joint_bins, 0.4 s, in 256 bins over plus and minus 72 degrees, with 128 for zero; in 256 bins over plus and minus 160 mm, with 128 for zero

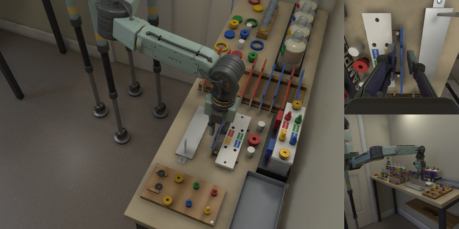R joints 53 104 -97 74 105 -88 83, 816 -171 78, 0 0 -100, -90 -44 0, 20. Torso joints 591. Base. Camera 1169 -644 889, -48 40 -78, 65 76 -1

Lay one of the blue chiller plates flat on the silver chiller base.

128 127 128 128 127 129 128 1 128 128 128 128
